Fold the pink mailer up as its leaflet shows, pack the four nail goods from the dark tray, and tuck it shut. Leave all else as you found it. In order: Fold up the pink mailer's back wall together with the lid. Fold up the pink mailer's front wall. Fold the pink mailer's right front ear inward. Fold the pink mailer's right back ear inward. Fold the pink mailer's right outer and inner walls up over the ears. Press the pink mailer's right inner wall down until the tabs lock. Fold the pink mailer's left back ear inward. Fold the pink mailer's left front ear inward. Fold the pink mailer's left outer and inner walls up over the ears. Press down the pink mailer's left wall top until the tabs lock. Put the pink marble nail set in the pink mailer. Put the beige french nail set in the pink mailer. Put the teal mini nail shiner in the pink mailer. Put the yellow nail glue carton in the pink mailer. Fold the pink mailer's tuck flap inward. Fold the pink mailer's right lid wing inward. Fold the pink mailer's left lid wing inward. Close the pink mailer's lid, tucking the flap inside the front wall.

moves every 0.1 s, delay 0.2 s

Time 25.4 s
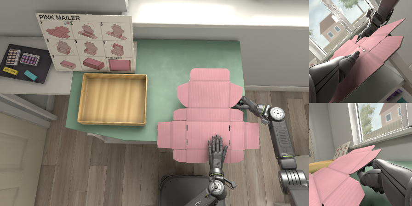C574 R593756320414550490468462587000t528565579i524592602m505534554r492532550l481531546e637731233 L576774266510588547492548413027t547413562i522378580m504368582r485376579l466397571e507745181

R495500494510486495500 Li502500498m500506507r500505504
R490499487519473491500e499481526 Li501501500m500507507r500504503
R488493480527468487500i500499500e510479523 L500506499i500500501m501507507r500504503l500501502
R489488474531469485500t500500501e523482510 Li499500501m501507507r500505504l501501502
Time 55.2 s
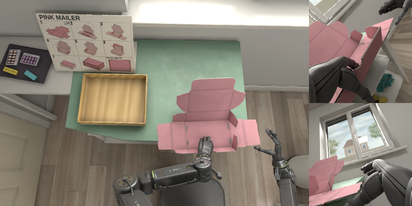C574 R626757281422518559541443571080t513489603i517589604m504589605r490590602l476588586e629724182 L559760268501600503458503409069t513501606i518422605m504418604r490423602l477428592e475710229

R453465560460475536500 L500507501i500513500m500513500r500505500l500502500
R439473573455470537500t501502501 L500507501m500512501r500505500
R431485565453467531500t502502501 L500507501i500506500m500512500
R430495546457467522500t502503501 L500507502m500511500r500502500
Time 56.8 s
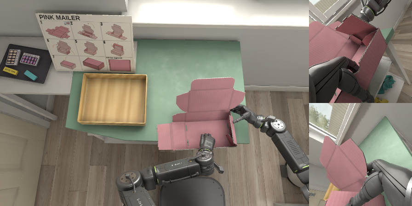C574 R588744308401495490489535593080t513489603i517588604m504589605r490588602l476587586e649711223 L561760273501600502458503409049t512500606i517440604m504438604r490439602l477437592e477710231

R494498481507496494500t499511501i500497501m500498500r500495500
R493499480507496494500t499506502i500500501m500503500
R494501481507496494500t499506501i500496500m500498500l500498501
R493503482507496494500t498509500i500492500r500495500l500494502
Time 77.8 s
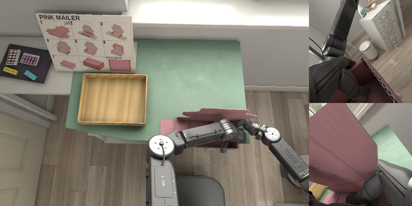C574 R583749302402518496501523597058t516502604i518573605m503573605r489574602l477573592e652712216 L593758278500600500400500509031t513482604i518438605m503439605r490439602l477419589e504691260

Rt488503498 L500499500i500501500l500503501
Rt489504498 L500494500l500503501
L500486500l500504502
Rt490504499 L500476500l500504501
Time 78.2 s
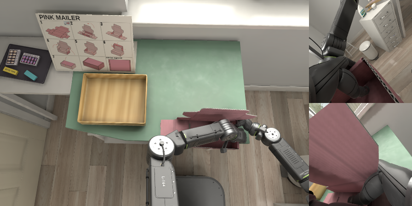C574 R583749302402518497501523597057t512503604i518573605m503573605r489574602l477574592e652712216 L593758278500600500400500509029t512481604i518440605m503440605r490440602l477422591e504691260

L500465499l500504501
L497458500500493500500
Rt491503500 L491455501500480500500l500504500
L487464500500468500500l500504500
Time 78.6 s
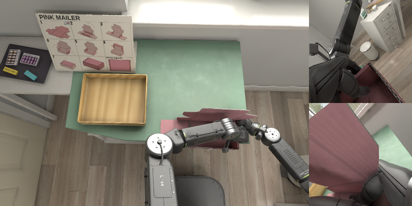C574 R583749302402518497501523597055t513505604i518573605m503573605r489574602l477574592e653712216 L593749278500600500400500508029t512481604i518440605m503440605r490440602l477427592e501687262

Rt492503500 L486479498500462500500l500505500
L490494497500467499500l500504500
Rt492503500 L495506498500478499500l500505500
Rt493503500 L498512499l500505500
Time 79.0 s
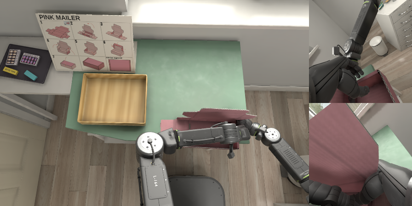C574 R583749302402519497501523597055t513505604i518573605m503573605r489574602l477574592e653712216 L589741277499600500403499474029t512481604i518440605m503440605r490440602l477433592e494686262

L499515500e501506497
R500504499 L500514500
R501502499t493504499 L500512500
R501500499 L499512500
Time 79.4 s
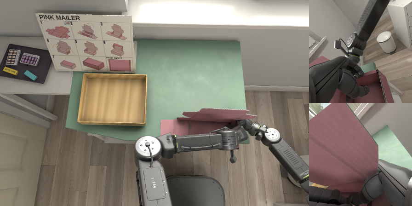C574 R583749302402519497501523597055t514505605i518573605m503573605r489574602l477574592e653712216 L589743277501600500406501465028t512481604i517441605m503441605r490440602l477437592e493689260

R502498498t494503499 Li500498501m500498501
R502497498
Li500497502m500497502
R502499499t497499500 Li500496502m500496502
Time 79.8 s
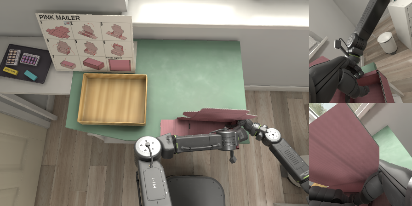C574 R583748301402518497501522597052t512508604i518573605m503573605r489574602l477574592e653712215 L590743277502600501406502465027t512481604i517442604m503442604r490440602l477438592e493689260

hold
Rt499498500 Lm500495502
Rt499498500 Li501495501
Rt500498500 Lm500495502
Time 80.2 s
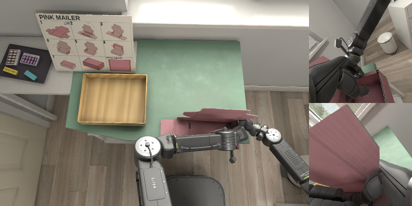C574 R583748301402517497500522598052t510508604i518573605m503573605r489574602l477574592e653712215 L590743277502600501406503465027t512481604i517442605m503441605r490440602l477438592e493689260

R505499499t500497500 L497510499i500495501
R512497497 L498508499i500495502m499495502
R521494496 L498506499i500495502m499495502
R531489497 L498505500i500495502m499495502
R535486500500506500500t501500500 L498505500
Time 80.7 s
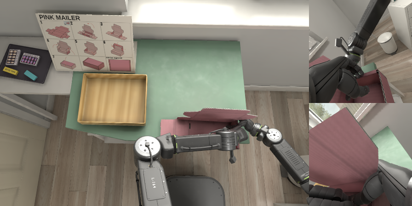C574 R585747301401517497501521598055t511505605i518573605m503573605r489574602l477574592e654712213 L589743277502600501406502465028t512481604i518441605m503440605r490440602l477438592e493689260

R535486504500516500500 Li500495501
R538490506500523500500
R545493505500526500500t501501500e516494472 Li500496500
R558494501500525500500e516493468 Li500502499
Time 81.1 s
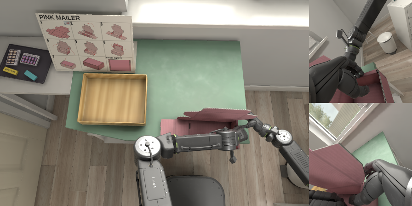C574 R596744301402517505509522597055t512505605i518573605m503573605r489574602l477574592e660709208 L589743277501600501406501465030t512481604i518437607m503440605r490440602l477438592e493689260

R570493496500524500500e516492463 Li500504499m500494503
R568492489503511498500e514491468 L499501499
R554490483506490494500 L499496499
R536488478510470490500 L497487498m500494503
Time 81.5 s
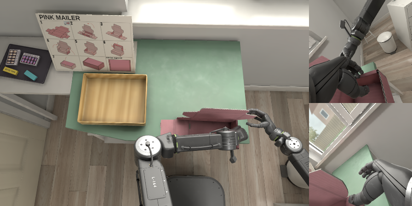C574 R614742302406517531534522591055t512506605i518573605m503573605r489574602l477574592e666706198 L589743278501600501406501465030t512481604i518438606m503440604r490440602l477438592e493689260

R522487477512457487500 L495476497
R513487476513451485500 L481472498500502502500m500501500
R506487477513449485500 L459477501499505504500m500504498
R501487477514451482500 L439486504498508506500m500505498
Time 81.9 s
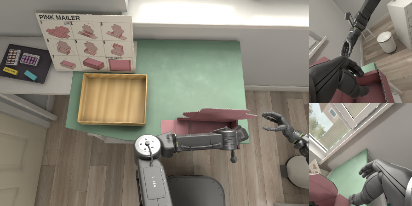C574 R626739295404526507509510599054t512506605i518573605m503573605r489574602l477574592e669702200 L588739277500600500406500465032t512481604i518439606m503435607r490440602l477438592e491686261

R497486478515455479500 L426491506497509507500
R490486477517462472500 L418495506497507504500e438472481
R481486476521472464500e524469502 L413499506498503500500e431475468
R471486476525481459500 L408503507498498495500e429479456
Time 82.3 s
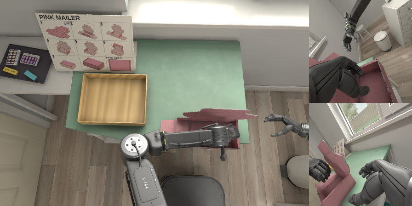C574 R626736287418546466461499592054t512506605i518573605m503573605r489574602l477574592e672697210 L571734279494600499404494472029t512481604i518439606m503440605r490440602l477438592e475679259

R462488479529486457500 L405507509499495492500e433481448
R448492484529490458500 L405510513499493490500
R432497491529493462500 L406513518499492489500
R419502498527497467500e470532527 L415516521502489488500
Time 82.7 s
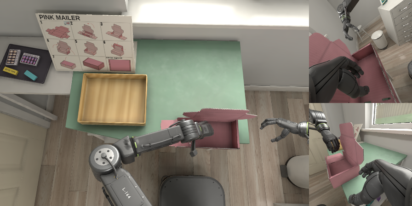C574 R619734281454583467441500581054t512506605i518573605m503573605r489574602l477574592e679687208 L544735282499600497404498471029t512481604i518439606m503440605r490440602l477438592e454672244

R411506503526500471500 L428520519507486486500
R412512507521506477500 L444525515513482485500
R416521510514512486500 L457529514518479484500
R431537510508513493500 L468528511517480487500
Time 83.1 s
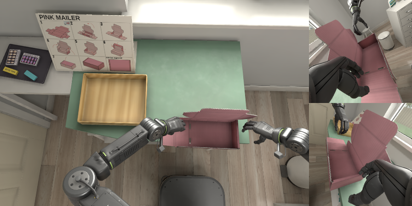C574 R596736281490599491438501578054t513506605i518573605m503573605r489574602l477574592e668699218 L519740288514599500409513461029t512481604i518439606m503440605r490440602l477438592e443671230

R452557507 L479520507512486492500
R473564504 L489511503
R489556501
R498541499
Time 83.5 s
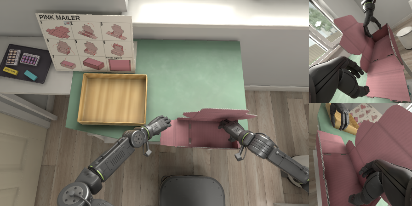C574 R576748285498600500447499585054t513506605i518573605m503573605r489574602l477574592e649712221 L509748293525595519421532448029t512481604i518439606m503440605r490440602l477438592e442677221

R501527498
R501516498
R501511498
hold
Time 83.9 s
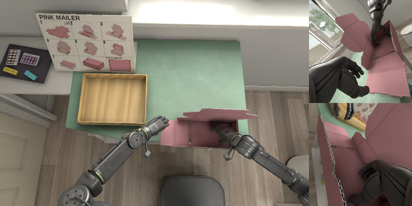C574 R574759285499600501448499585055t512505604i518573605m503573605r489574602l477574592e646714219 L509748293525594521422533447029t512481604i518439606m503440605r490440602l477438592e442677221

hold
Rm501501501
Rt502502501
Rm501502501
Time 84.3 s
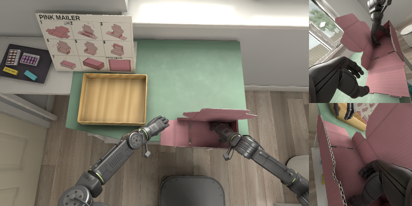C574 R574759286499600501448499585055t512504604i518573605m503572605r489574602l477574592e646714220 L509749293525594521422533447029t512481604i518439606m503440605r490440602l477438592e442677221

Rt502503501i500501500
hold
Rt502503501m501503501 L501500501
Rt503504501m502503501
hold
Rt503504500
Rt501505500i500498500m500500501
Rt501511500i500494500m500498500
Rt501517499i500491500m500496500
Rt501514500i500495500m500497500 Lt501500500
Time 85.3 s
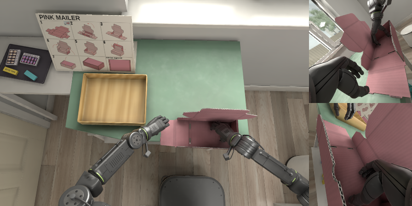C574 R574759285499600501448499585055t512504604i518572605m504572605r489574602l477574592e646714220 L509749293525594521422533447029t512481604i518439606m503440605r490440602l477438592e442678221

Lt513495500i500492500m500496501r499499500
Rt502514499 Lt533480494i502471497m500478503r499490501l499497500
Lt542462481i504451485m500460499r497467498l495485497
Lt531450468i504453478m500447487r497453490l492472490
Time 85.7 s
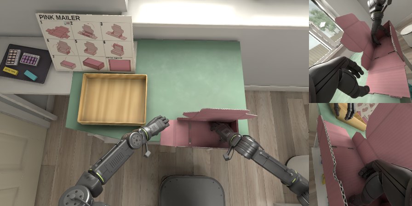C574 R574759285499600500448499585052t511505604i518570605m504571605r489574602l477574592e646714220 L509749293525594521422533447031t520479605i518435606m503437606r490439602l477438592e442678221

Lt503448462i503470480m500458483r497453480l492467483
Lt488464473i501487488r498471482l495476484
Lt491484488i500497497m501491492r499491493l498489492
Lt495497499i501503503m501501500r500501501l499496496
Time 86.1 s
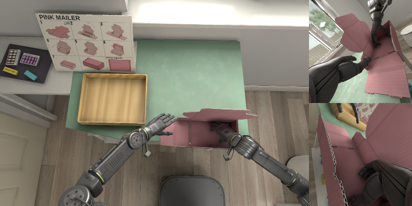C574 R574759285499600501448499585052t511505604i518570605m504571605r489574602l477574592e646714219 L509749293525594521422533447029t557423569i522383585m503381595r486387590l468406580e442678221

Lt497507509i502510509m500541515r501521513l500505504
Lt491513513i502520515m500581498r504565509l505537514
Lt483517513i502518512m501580464r506583476l512565496
Lt483513508m502548451r505560453l513560468
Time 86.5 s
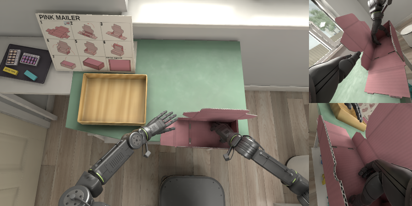C574 R574759285499600501448499585052t511505604i518570605m504571605r489574602l477574592e646714219 L509749293525594521422533447011t547417569i523388590m503400604r486395595l467403577e442678221

Lt488507502i500506503r502523457l514531459
Li500505503l506505476
Lt499503501m500500494r500500495l500500493
Rt502512500i500497500m500499500 Li500503502m500499496r500499496l500499497
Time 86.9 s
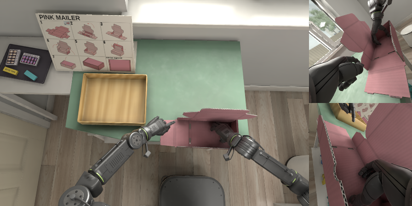C574 R574759285499600501448499585052t511505604i518570605m504571605r489574602l477574592e646714219 L509749293525594521422533447000t528432579i525404600m505467558r492469555l482469551e442678221

Rt502509500i500499500 Lt500502501r500499497l500500498e501505496
Rt502507500m500501500 Le502511491
Rt502505500i500501500 Lr500500499l500500499e504518486
Le506524482
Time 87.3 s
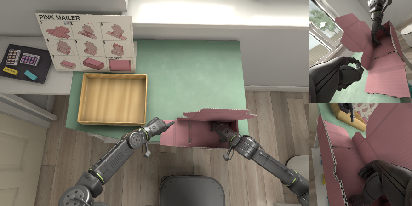C574 R574759285499600501448499585052t511505604i518570605m504571605r489574602l477574592e646714219 L509748293525594521422533447000t528434579i525407602m505466554r492468550l482469547e442679220

Rt502504501i500502500 Le508528479
Rt502503501 Le511532477
Le515535476
Le520539475
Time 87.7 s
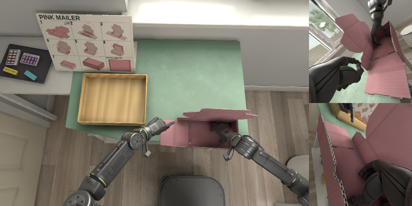C574 R574759285499600501448499585053t511505604i518570605m504571605r489574602l477574592e646714219 L509748293526594521421533448000t528435579i525408602m505466554r492468549l482469546e444687215

Rt502502501m500502501 Le527542474
Ri500503500 Le534546475
Le541547476
L499501500500499501500e536538482
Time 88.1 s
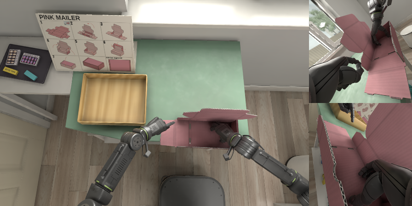C574 R574759285499600500448499585053t511505604i518570605m504571605r489574602l477574592e646714220 L509748293526594521421533448000t528435579i525408602m505466554r492468549l482469546e452699207

Le525524489
hold
hold
hold
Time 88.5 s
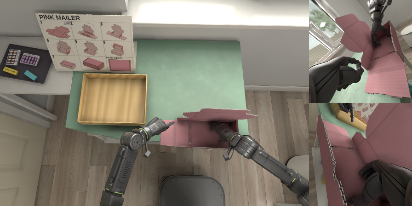C574 R573759285499600500448499585054t511505604i518572605m504571605r489574602l477574592e646714220 L509749293526594521422533447000t528435579i525408602m505466554r492468549l482469546e461709202

hold
L499512514502497501500
L499523527504494501500
L504533537504494501500
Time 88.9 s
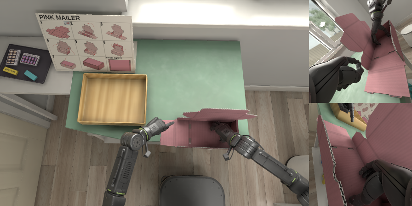C574 R573759285499600500448499585054t511505604i518572605m504571605r489574602l477574592e646714220 L509749293525594521422533447000t528435579i525408602m505466554r492468549l482469546e461709202

L513534537
L525526524
L534516507500499500500
L529506485498500498500
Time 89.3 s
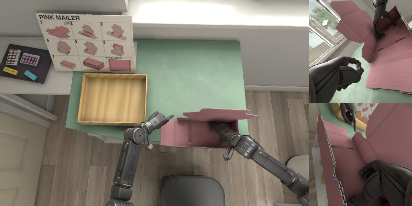C574 R573759285499600500448499585054t511504604i518572605m504571605r489574602l477574592e646714220 L511759304524594525424534444000t528435579i525408602m505466554r492468549l482469546e470714210

L519499468495501497500
L516492457493500499500
L521487455493498502500
L533484461493494505500i500500499
